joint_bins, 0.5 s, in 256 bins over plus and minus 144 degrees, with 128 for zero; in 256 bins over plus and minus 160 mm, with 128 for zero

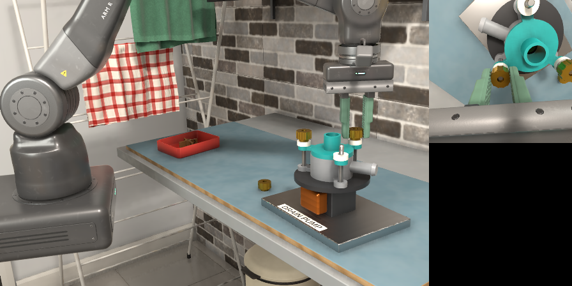R joints 11 45 67 0 68 94, 623 -172 164, 0 0 -100, -97 24 0, 24. Torso joints 433. Camera 257 -953 408, 13 95 -29, 99 -16 -6

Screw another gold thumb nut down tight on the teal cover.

128 128 128 128 128 128 89 128
